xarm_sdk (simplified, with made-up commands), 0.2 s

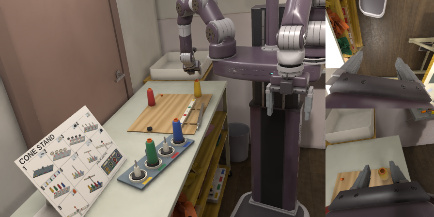R -267 -508 175, -73 -21 -66, -28 96 1, 55. L 456 181 347, 0 0 -100, 0 100 0, 94. Base. Camera 1331 353 795, -74 -53 -42, -52 84 -13
right.set_servo_cartesian([-267.2, -507.9, 174.9, 179.5, -49.0, -163.1])
right.set_gripper_position(496)
left.set_servo_cartesian([456.1, 180.9, 347.1, 180.0, -0.1, 180.0])
left.set_gripper_position(850)
base.move(0.0, 0.0, 0.0)

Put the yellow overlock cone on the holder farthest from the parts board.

right.set_servo_cartesian([-274.1, -507.3, 148.7, 179.2, -49.4, -163.2])
left.set_servo_cartesian([456.1, 180.2, 347.2, 180.0, -0.1, 180.0])
base.move(0.1, 0.0, 0.0)
